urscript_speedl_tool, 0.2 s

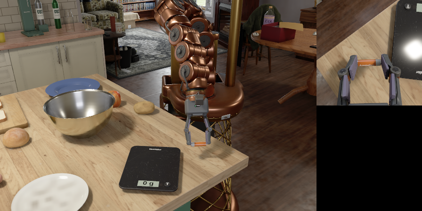R 120 518 832, 3 84 -53, -100 1 -4, 49. Camera 586, -1 43 90, 100 2 0

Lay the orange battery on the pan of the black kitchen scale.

speedl(in_tool([0.075, 0.212, 0.038, -0.38, 0.00, 0.57]), a=5)
rq_move(150)
